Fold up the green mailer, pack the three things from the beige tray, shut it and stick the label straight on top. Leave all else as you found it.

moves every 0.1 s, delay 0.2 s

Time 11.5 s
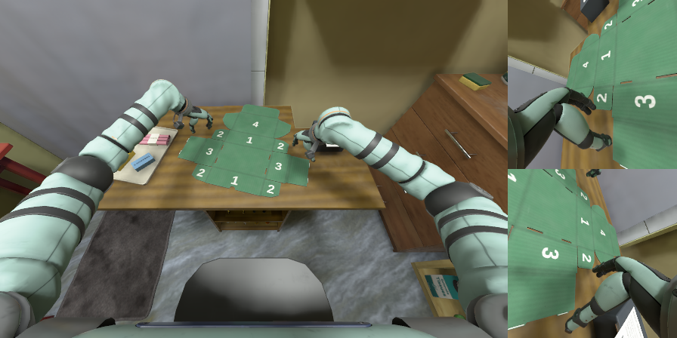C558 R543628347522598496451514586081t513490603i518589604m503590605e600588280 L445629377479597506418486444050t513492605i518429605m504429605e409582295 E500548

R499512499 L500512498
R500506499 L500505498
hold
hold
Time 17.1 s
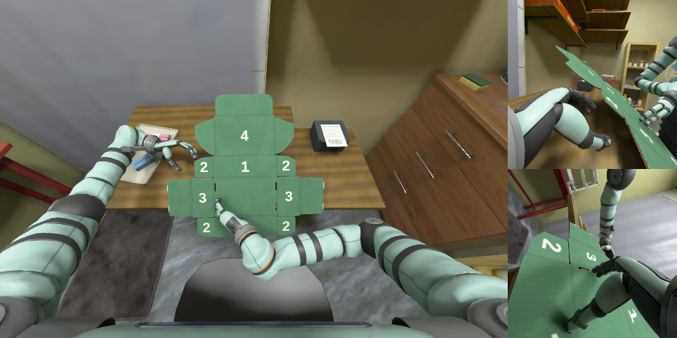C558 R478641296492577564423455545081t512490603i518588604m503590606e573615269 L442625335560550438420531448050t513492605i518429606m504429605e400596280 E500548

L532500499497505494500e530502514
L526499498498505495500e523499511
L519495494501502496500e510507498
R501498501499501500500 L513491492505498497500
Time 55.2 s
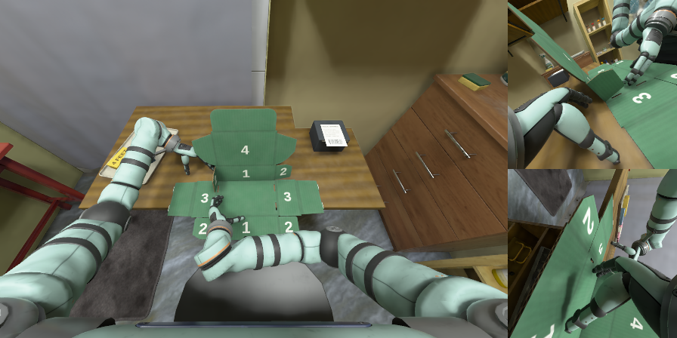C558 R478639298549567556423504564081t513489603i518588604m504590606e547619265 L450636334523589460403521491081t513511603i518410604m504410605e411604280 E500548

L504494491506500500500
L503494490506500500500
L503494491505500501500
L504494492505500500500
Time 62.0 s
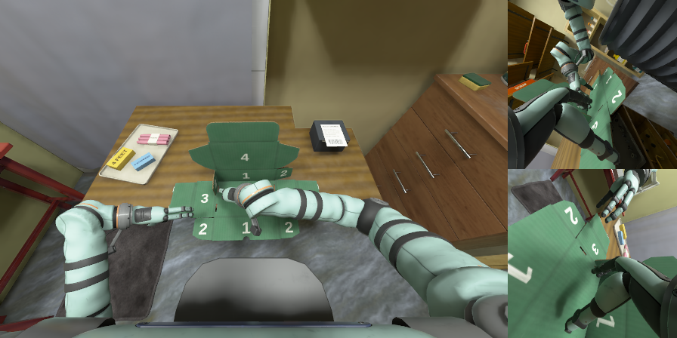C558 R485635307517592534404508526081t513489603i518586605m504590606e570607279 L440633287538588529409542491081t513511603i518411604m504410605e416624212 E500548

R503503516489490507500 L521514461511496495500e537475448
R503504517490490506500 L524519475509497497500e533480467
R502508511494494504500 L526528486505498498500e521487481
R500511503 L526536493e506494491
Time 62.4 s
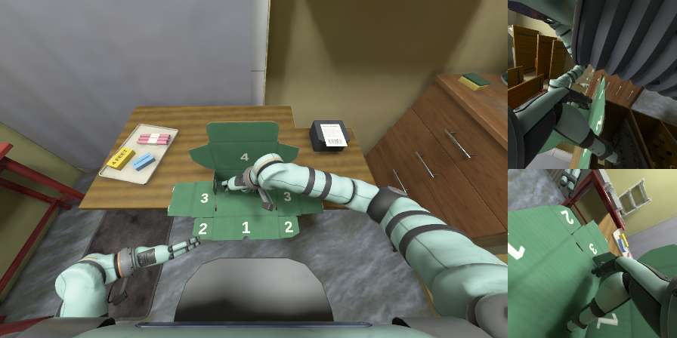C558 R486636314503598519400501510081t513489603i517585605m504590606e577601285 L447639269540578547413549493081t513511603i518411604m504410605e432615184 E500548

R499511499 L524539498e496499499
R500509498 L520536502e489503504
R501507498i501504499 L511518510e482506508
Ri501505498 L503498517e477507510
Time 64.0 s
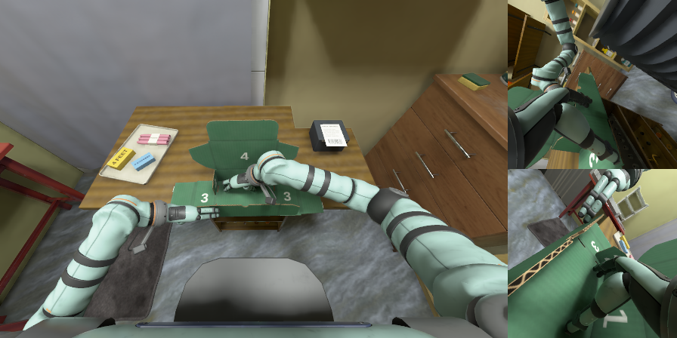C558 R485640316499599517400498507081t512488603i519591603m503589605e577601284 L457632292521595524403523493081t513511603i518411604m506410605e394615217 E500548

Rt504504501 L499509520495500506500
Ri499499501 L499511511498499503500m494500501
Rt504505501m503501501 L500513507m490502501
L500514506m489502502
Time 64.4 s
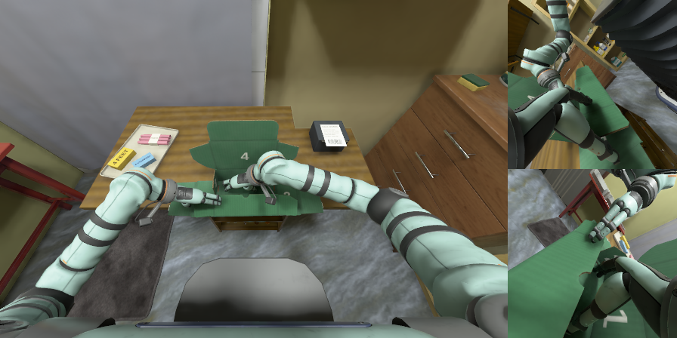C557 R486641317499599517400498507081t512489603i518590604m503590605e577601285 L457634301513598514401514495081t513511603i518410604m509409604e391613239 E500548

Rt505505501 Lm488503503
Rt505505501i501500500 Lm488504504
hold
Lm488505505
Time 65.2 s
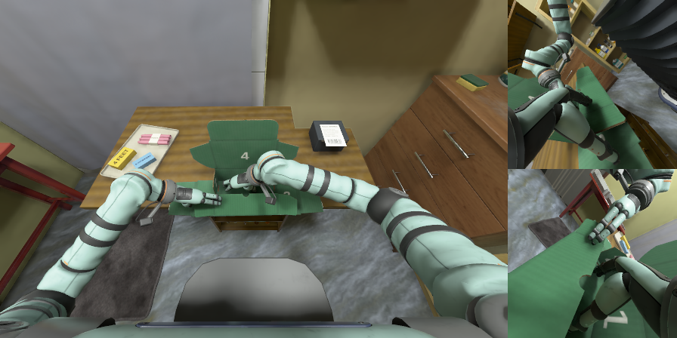C557 R486640317499599517400498507081t513490603i518589604m504591605e577601286 L457635302516598515402517496081t513511603i518410604m507409604e391614238 E500548

hold
Ri500501500 Lm487506503
Rm502498500
Lm487507503
Lm486507502
hold
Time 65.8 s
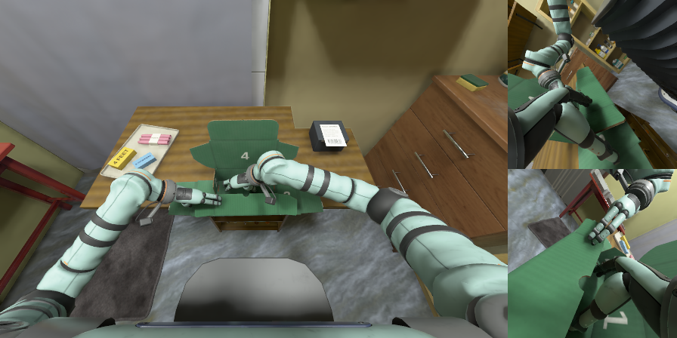C557 R486640317499599517400498507081t513490603i518589604m504590605e577601286 L457635302517598515402517496081t513511603i518410604m506409605e391613238 E500548

Rm502498501 Lm486508502
L500512509m486508502
Lm486508502
Rm502497501
Lm485508502
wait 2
Rt504503500 Lm485509502
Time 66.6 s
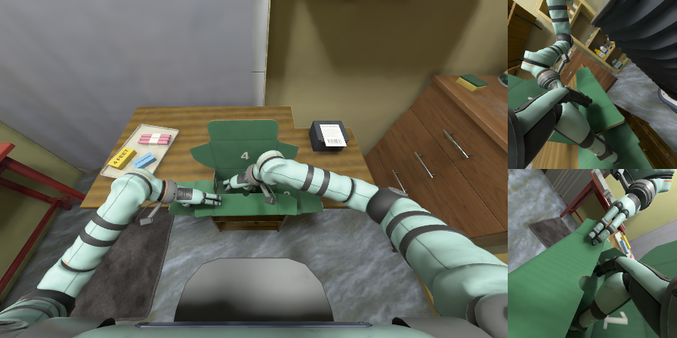C557 R486640317500599517400499507081t513490603i518589604m504590605e577601286 L457635302517598515402517497081t513511603i518410604m504410605e391614238 E500548

hold
Rm501496501
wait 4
Rm502495502
Lm485509502
Ri500499500 Lm485509503
hold
Rm501495501
Lm485509502
Ri500501500
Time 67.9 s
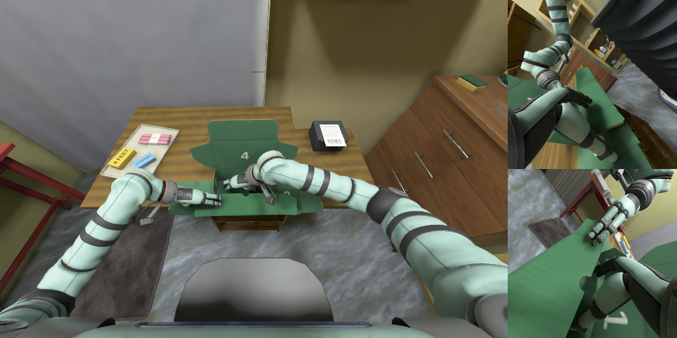C557 R486640317499599517400498507081t514491602i518589604m503590606e577601286 L457635302516598515402517497081t513511603i518410604m504410605e391613239 E500548

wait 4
Rt502503500m502495500
hold
Lm484509502
Ri500499500m502495501
Rt502503501
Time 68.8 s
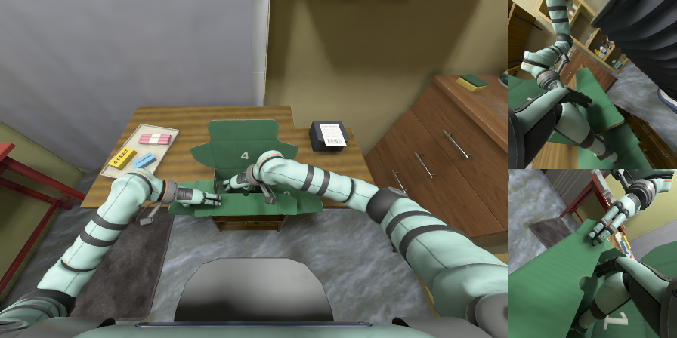C557 R486641317500599517400499507081t514491602i518590604m503590605e577601286 L458635302517598515402517497081t513511603i518410604m504410605e391613239 E500548

hold
hold
Rt501503501 Lm484510501
hold
Rm502496502
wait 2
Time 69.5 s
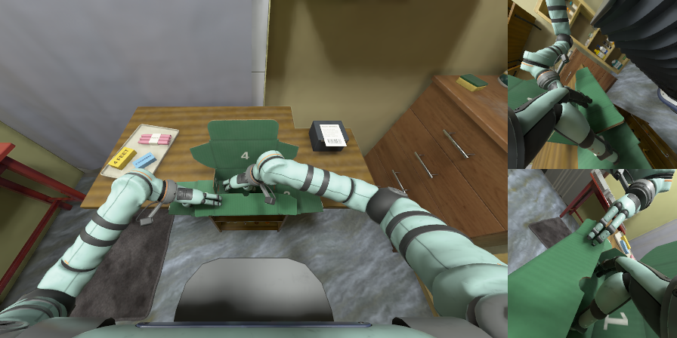C557 R486640317500599517400499507081t514491602i518589604m504589605e577601286 L458635302516598515401517497081t513511603i518410604m504410605e391614239 E500548

hold
hold
Rt500503500 Lm484510502
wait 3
Lm484510503
hold
Rm502496500
hold
hold
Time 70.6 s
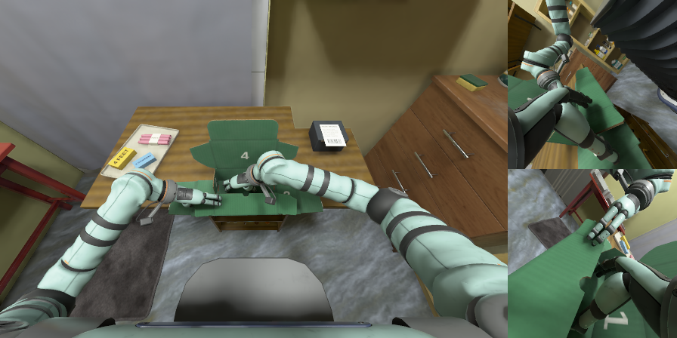C557 R486640317499599517400498507081t513491602i518589604m504590606e577601286 L457635302516598515401517497081t513511603i518410604m503410605e391614239 E500548

hold
Rm501497501
hold
Rt500503500
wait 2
Rm501498501 Lm484510501
Rt500503501m501498502
L499513510
hold
Rm500499501
Lm485509502
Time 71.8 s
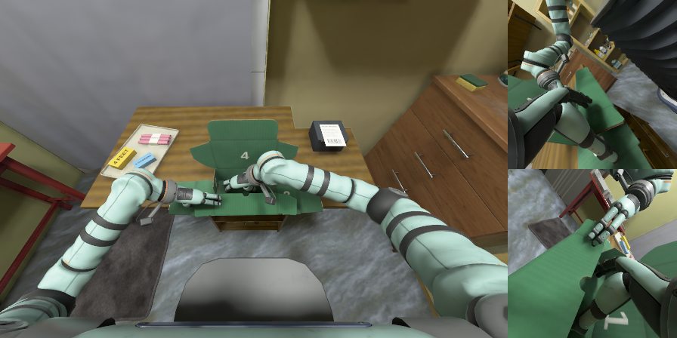C557 R486640317499599517400498507081t513491602i518589604m504589606e577601286 L457635302516598515401517497081t513511603i518410604m503410605e391614239 E500548

hold
hold
Rm501500500
hold
hold
Lm485509503
hold
Rm501500500
Rm501501500
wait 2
Lm486509502
Rt501502500
hold
L499513510
Rm501501501
hold
Rm500502501
hold
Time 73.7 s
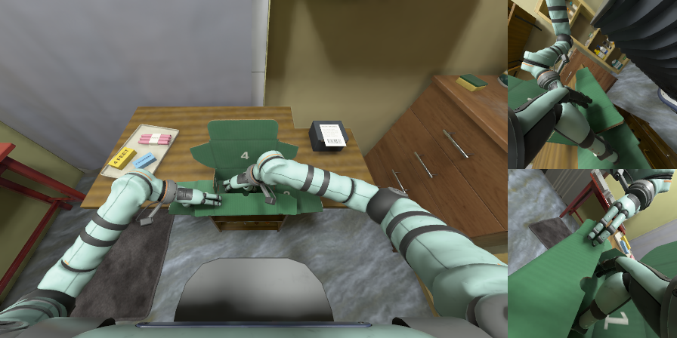C557 R486640317500599517400498507081t513491602i518589604m504589605e577601286 L457635302517597515402517497081t513511603i518410604m503410605e391614239 E500548

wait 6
Rm501503499
hold
Rt502502500 Lm487508502
hold
hold
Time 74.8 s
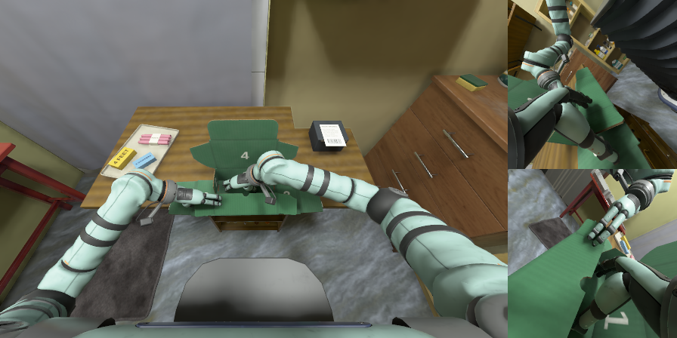C557 R486641317500599517400499507081t513492602i518589604m504590605e577601286 L457635302517597515402517497081t513511603i518410604m503410605e391614239 E500548

Rm500502501
hold
Rt502503501
R500507503499500499500
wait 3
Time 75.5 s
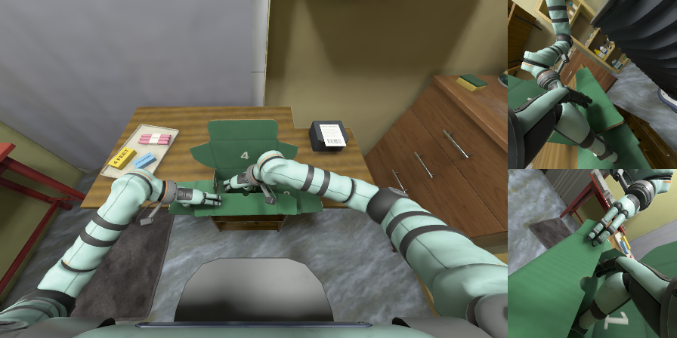C557 R486640317499599517400498506081t513492602i518589604m503590605e577601286 L457635302517597515402517497081t513511603i518410604m503410605e391614239 E500548

hold
hold
hold
Rt502502500
hold
hold
hold
Rm500503500
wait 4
Lm487507502
Rm501503499
Lm487507503
Rt503502501
hold
Rt503503501
Rm500502501 Lm488508502
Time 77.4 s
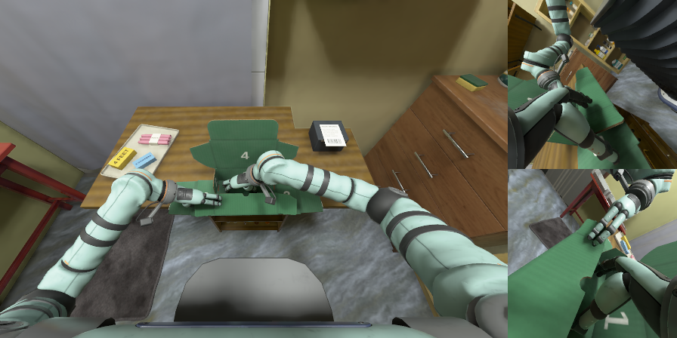C557 R486641317500599517400499507081t513491602i518589604m504590605e577601286 L457635302517597515402517497081t513511603i518410604m503410605e391614239 E500548

L500505505498496504500
R501507503m500501501 L500495499498496501500
Rt503502500 L500490489499497499500
Rt501502500 L499492477499498497500m493506501e499500473
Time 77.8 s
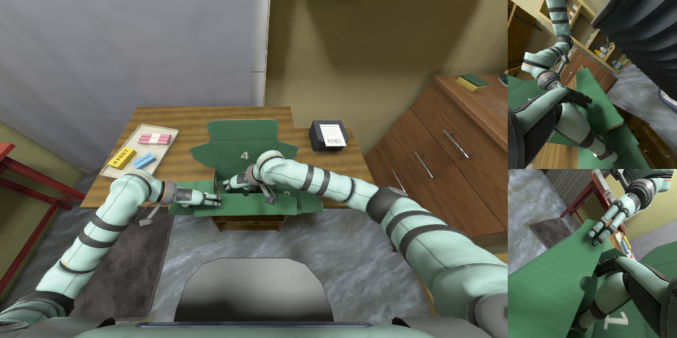C557 R485640316500599516400499506081t514492602i518589604m504591605e577601286 L457634300518597515402518497081t513511603i518410604m500411606e391613237 E500548

L499497469500499495500e503502462
Rm498499500 L500502466501500494500m500501500e505501458
L500503476m502498499e504500470
Rt499503500m499498501 L500501491500500499500m507495498
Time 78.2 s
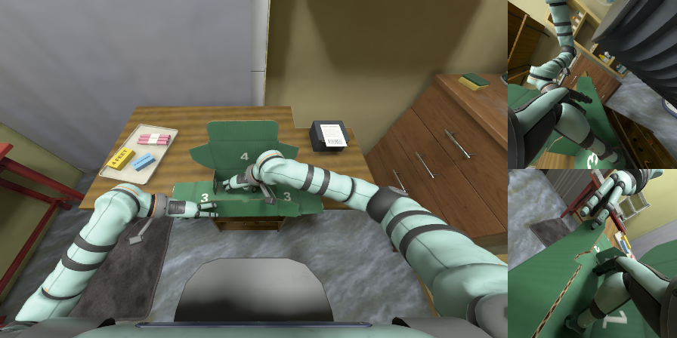C558 R485640316500599516400499506081t516491602i518589604m504592605e577600285 L457632289524596515403525496081t513511603i518410604m491417607e390613225 E500548

Lm509494498
Rt499503501m499497502 L501500501499500500500m507496499
Rt498503501 Lm506498499
Ri500500499m499496501
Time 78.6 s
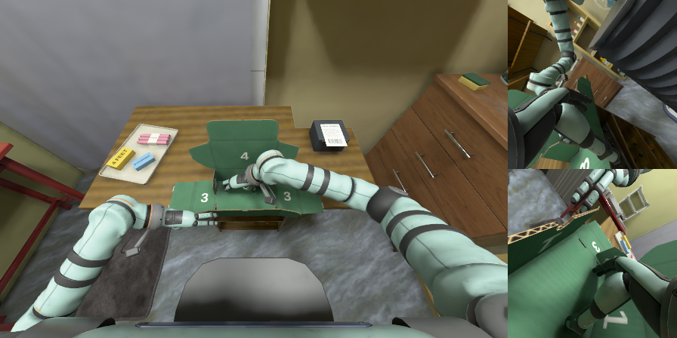C558 R485640315500599516400499506081t516491602i518589604m504592605e577601285 L457632284526595516404527496081t513511603i518410604m499412605e391613217 E500548

Rt498504501i500499500 Lm502499500
Ri500500501
Ri500501500m500496501
Rt498504500
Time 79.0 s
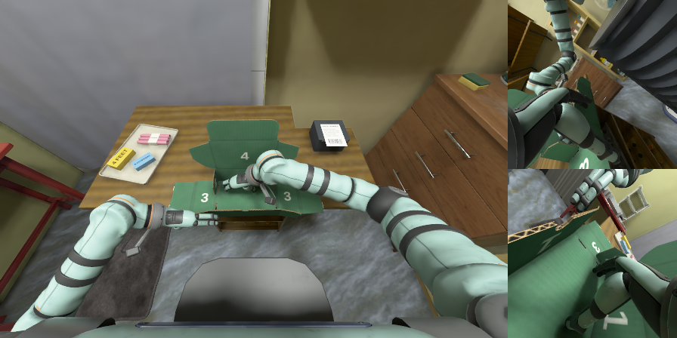C558 R485640315500599516400499506081t515491602i518588604m503591605e577601285 L458632284527595515404527496081t513511603i518410604m503410605e391613217 E500548

Rt497504500m500495501
Rt497503500
hold
Rm500494502
Rt497504501
Rt496504501m500494502
Ri500500501
Rm500493502
L500499500
hold
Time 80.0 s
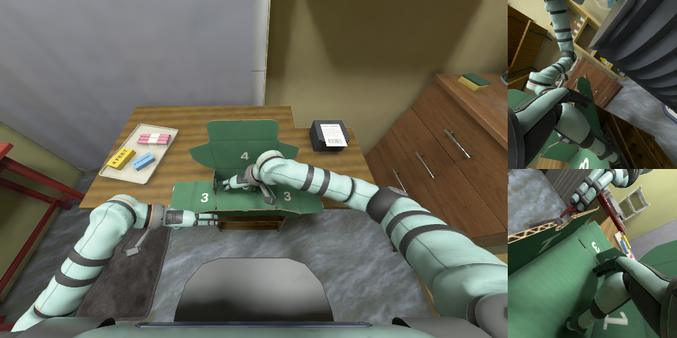C558 R485640315500599516400499507081t515490602i518589604m503591605e577601285 L458632284526595515404527496081t513511603i518410604m503410605e391613218 E500548

Rt496504500
Rt495504500m501493501
hold
Rm501492501
hold
Rm501492502
hold
Rt496504500i501500500
hold
Rm501491502
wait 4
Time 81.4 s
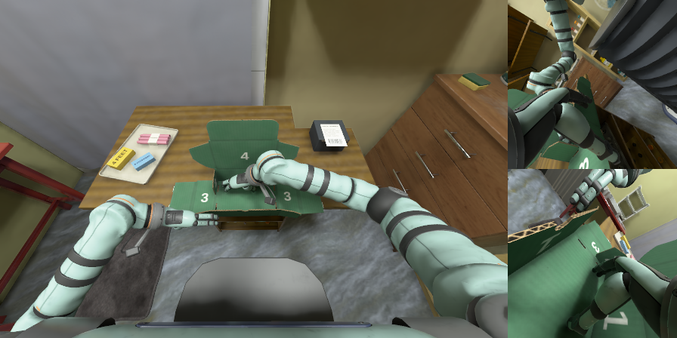C558 R485640315499599516400498507081t512492602i518589604m504590605e577601284 L457632284527595515404527496081t513511603i518410604m503410605e391613217 E500548

Rm501490502
Rt497503501i500500499
Rt498503501i499500499
Ri499500500
hold
Ri500500501
Rt499503500
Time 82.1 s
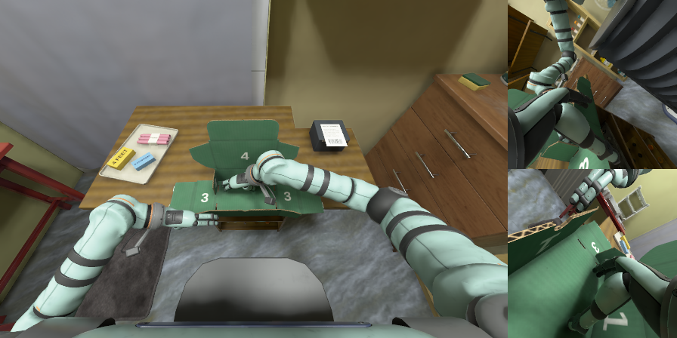C558 R485640315499599516400498507081t512492602i517589604m504590605e577601284 L457632284527595515404527496081t513511603i518410604m503410605e391613217 E500548

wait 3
Rt500502500
Rm500490501
hold
Rt500503501
hold
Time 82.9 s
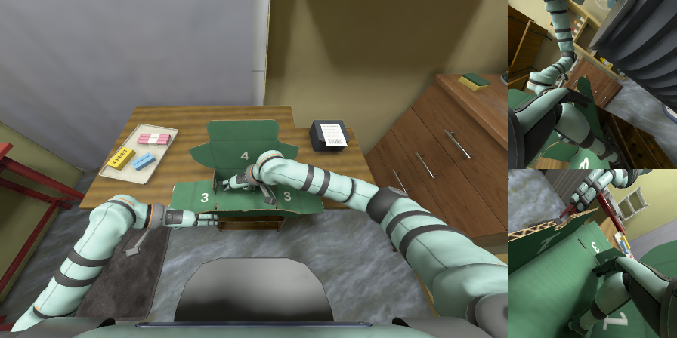C558 R485640315499599516400498506081t512491602i517589604m503590605e577601284 L457632284527595515404527496081t513511603i518410604m503410605e391613217 E500548

Ri501500500
Rt501503501
hold
Rm500491502
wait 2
Rt501502500
Rm501495502
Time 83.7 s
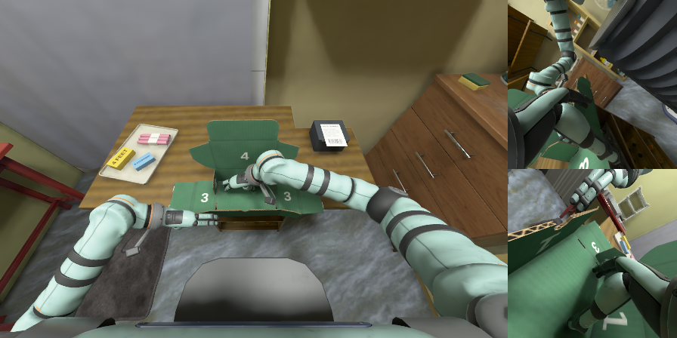C558 R485640315499599516400498506081t512492602i518589604m503587605e577601285 L457632284527595515404527496081t513511603i518410604m503410605e391613217 E500548

Ri499500500m501497502
hold
Rt501502500m501498501
Rm501499501
Rt502501500m501500501
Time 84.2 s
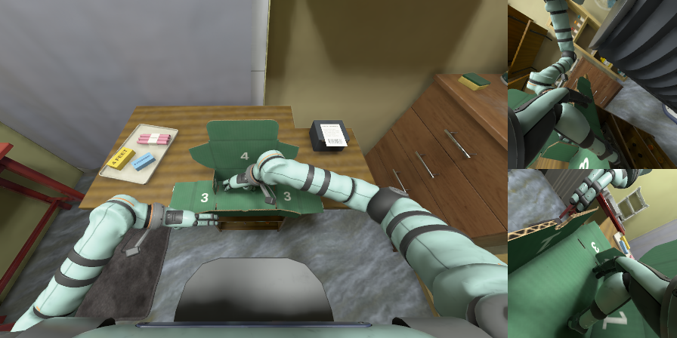C558 R485640316499599516400498506081t513492602i517589604m503586606e577601284 L457632284526595515404527496081t513511603i518410604m503410605e391613217 E500548

hold
Rm501501501
Rm501502501
hold
Rm501503501
Rm501504501
hold
Rm501505500
hold
Rm500506500
hold
Rm500507499
Rt502501501m500508499
hold
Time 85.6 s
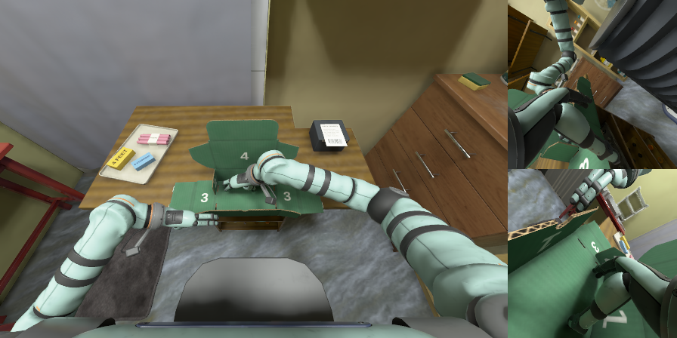C558 R485640316499599516400498506081t513493602i517589604m504587606e577601284 L457632284526595515404527496081t513511603i518410604m503410605e391613217 E500548

hold
hold
Rt503501500
Ri501500500m501502500
Rm501501500
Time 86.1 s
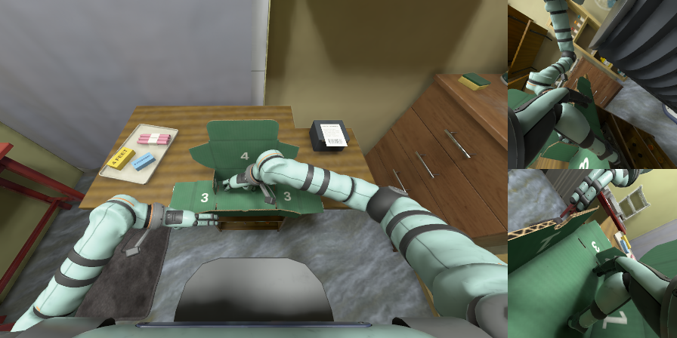C558 R485640316500599516400499506081t513493602i518589604m503593605e577601285 L457632284526595515404527496081t513511603i518410604m503410605e391613217 E500548

hold
Rm500499500
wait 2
Rm500498501
Rm500497501
Ri500499500
Rm500496501
hold
Rm500495501
Rm501495502
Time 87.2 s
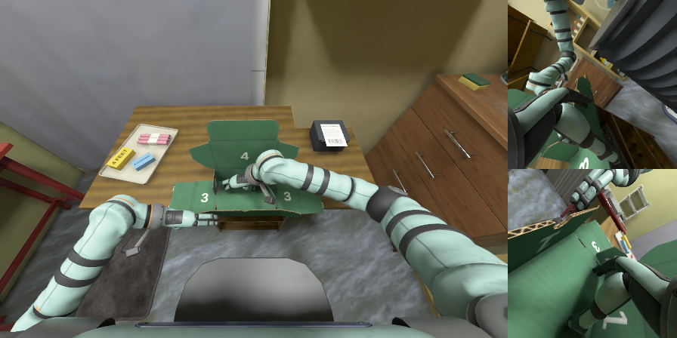C558 R485640316500599516400499506081t513492602i518589604m503592604e577600285 L457632284527595515404527496081t513511603i518410604m503410605e391613217 E500548

Rm501494502
hold
Ri500499500
Rt503501500i500498500m500493502
Ri500497501
Ri500495502m501492502
Ri500494502
Rt504502501i500494502
Ri500493502m501492502
Rt504503501
Ri500493501m501492501
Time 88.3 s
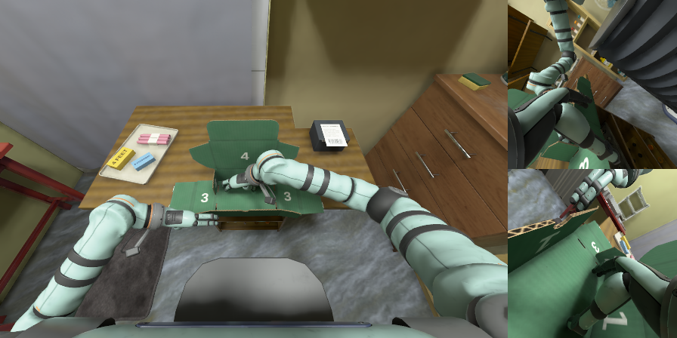C558 R485640316499599516400498506081t513491602i518586605m503591605e577601284 L457632284527595515404527496081t513511603i518410604m503410605e391613217 E500548

hold
Ri500493501m501492501
Ri500492502
Ri499490502
hold
Ri500489502
Ri500489502
Rt504502500
hold
Rm500495501
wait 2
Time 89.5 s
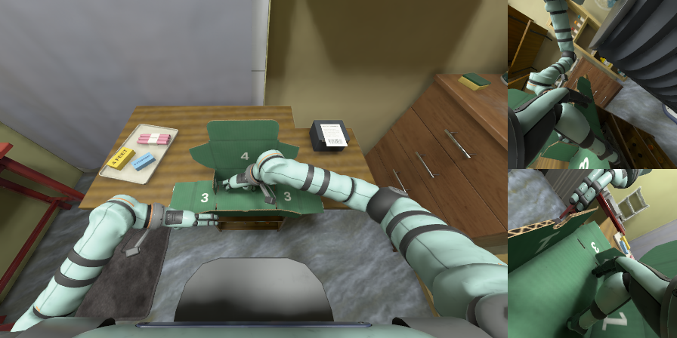C558 R485640315499599516400498506081t513491602i517585605m504588606e577601284 L457632284527595515404527496081t513511603i518410604m503410605e391613217 E500548

Rm500496501
Rt504503501
hold
Ri501489502
Rm500497501
hold
Rm500497500
hold
Rm500498500
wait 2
Rm500500501
Rm500501500
hold
Rm500501500
Rm500502500
hold
Rm500502500
Ri501489502m500502500
hold
L496500500
L481503501501500502500
L468506501502500504500
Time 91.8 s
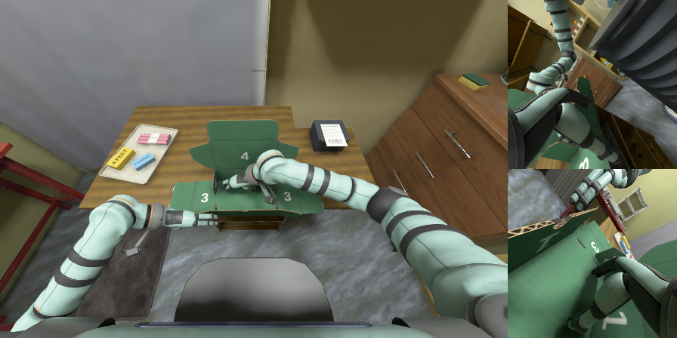C558 R485640316499599516400498506081t513492602i517585605m503590606e577601284 L457632284527595515404527496081t513511603i518410604m503410605e391613217 E500548

Rm500499500 L463507501502500505500e490488488
L467506504501500506500
L483501518497501506500
L499497531494501506500
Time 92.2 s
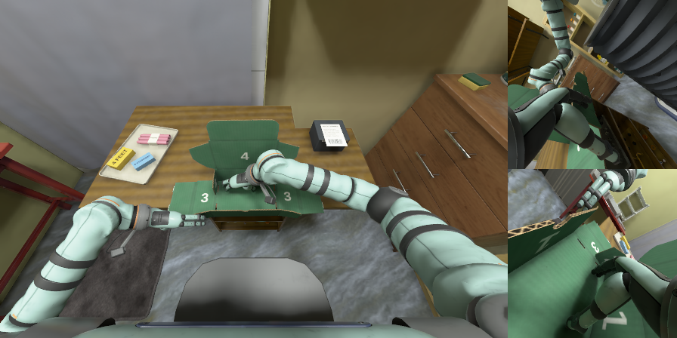C558 R485640316499599516400498506081t513492602i517585605m503590606e577601284 L445635285522596517403523497081t513511603i518410604m503410605e387608213 E500548

Ri502489502 L510496534493502507500
L518495531493502507500m499501500
L525497526493501506500m496496500e508502551
L533501522494500506500m492490500e515507544
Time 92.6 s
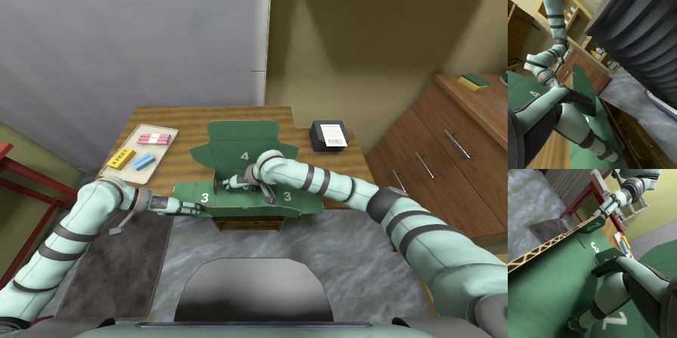C558 R485640316499599516400498506081t513492602i517584605m503589606e577601285 L442635296514599510401514498081t513511603i518411604m509414605e382605230 E500548

Rt497497501i504491502 L539506515496498505500i498497499m489482500e519511530
R502503505499500500500t496496501i506491502 L498502505500499499500t500493501i496503499m488477501e498500493 B500500500
Ri507495501 Li498504500m488475499e490495482
Li498504500m490486497
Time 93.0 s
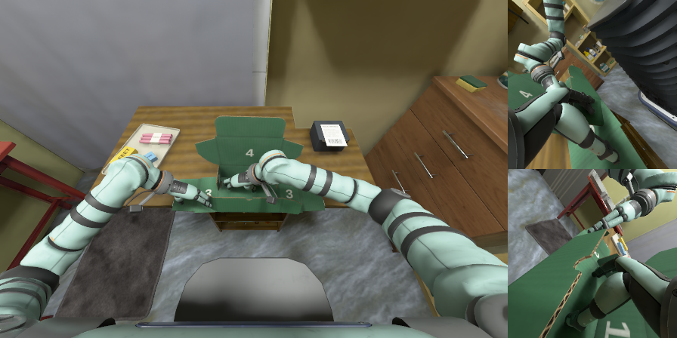C557 R486639317497599517400496507080t515491603i514579606m503589606e580602286 L454634303507600501400506503075t513511603i522413605m511434605e387606250 E500548

Rt499500500i501507499 Lm491491497
Ri501509498 Li498500500
Ri500510498 Li499500500m495495498
Ri499508498 Lm500502500
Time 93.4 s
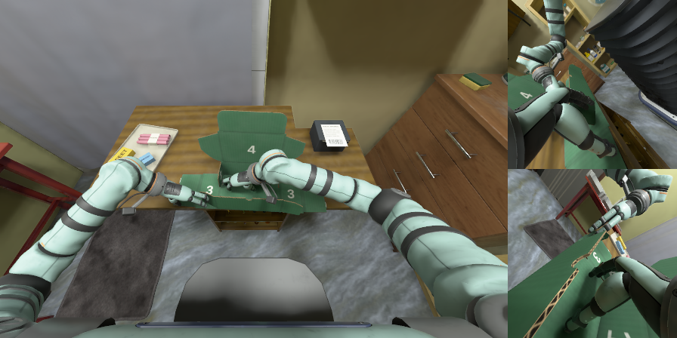C558 R485639316496599516400495507081t513490603i519576607m503589606e578601283 L448634300509600502400509503076t513504604i519418605m501413605e383604243 E500548

Ri498506499 Lm502505501
Lm503506501
Lm505506501
Lm505505501
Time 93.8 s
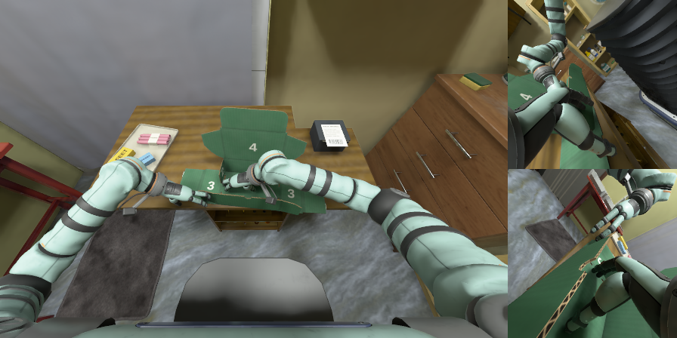C558 R485639315497599516400496507081t512489603i519588604m503589606e578601283 L448634300509600502400509502077t513504604i518417605m497411604e383604242 E500548

hold
hold
hold
hold
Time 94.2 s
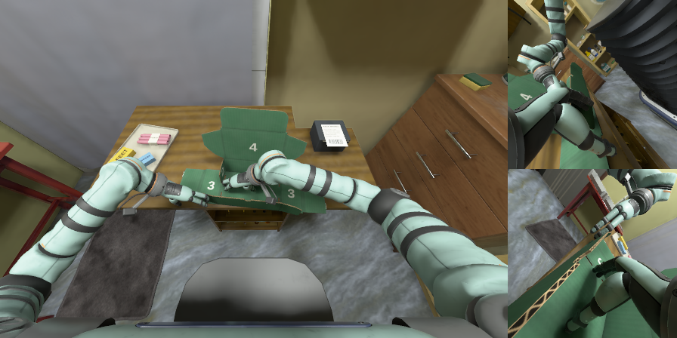C558 R485639315497599516400496507081t512490603i518589604m503589606e578601283 L448634300509600502400509502074t513504604i518417605m503417605e383604242 E500548

R503493498 L493500495507503502500t500503500i500497500m500497500
R507488495499500500500 L485502492514505503500t500507499i500493499m500493500
R511492489495502500500 L485507493517506503500t500506499
R515498485490503500500 L489512495516506503500
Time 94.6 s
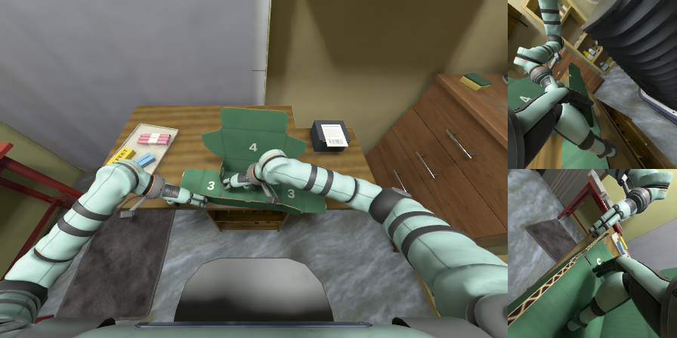C558 R486638315497599516400496507081t512490603i518589604m503589606e578601283 L445634299507599509400507506078t513506604i518415605m503416605e382604240 E500548

R514501485488504500500 L495508498510503502500
R511503486487504500500 Le505505496
R506505487487504500500
R503505489489504500500
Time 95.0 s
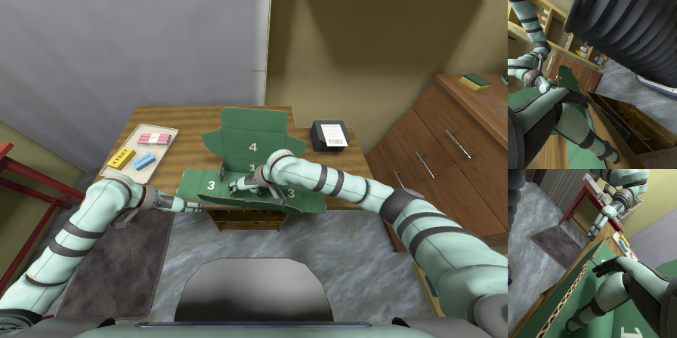C558 R491637309497600502401497513081t512490603i518589604m503589606e584599282 L441638299506596528401502513081t513510603i518410604m503411605e384607229 E500548

R501503489493503500500
R500501490 L500499498
R500499492500499500500 L501499495
R501499493500498500500 L502498492500498500500
